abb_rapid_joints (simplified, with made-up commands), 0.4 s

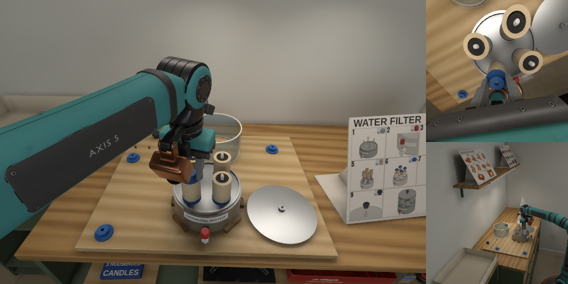R joints 43 -6 98 0 88 167, 449 -363 189, 0 0 -100, -50 -87 0, 36. Camera 65 -326 573, 77 -19 -61, -23 -97 1
MoveAbsJ [43.2,-6.3,98.1,0.1,88.0,166.7], v10, fine, tool0;
g_MoveTo 35.9;

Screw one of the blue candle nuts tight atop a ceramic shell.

MoveAbsJ [43.2,-6.2,97.9,0.2,88.3,114.4], v10, fine, tool0;
